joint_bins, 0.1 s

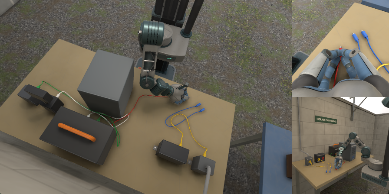R joints 23 -36 38 117 -56 25 58, 438 251 31, -32 70 -64, 83 -11 -54, 4, tips 0 -8 160, 11 0 160, 0 15 156, -14 0 156. Torso joints 539. Base. Camera 937 54 922, -43 -4 -90, -27 96 9

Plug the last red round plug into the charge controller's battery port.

128 129 123 128 126 131 132 0 128 128 128 129 128 129 128 130 128 127 128 129 128 128 128 128
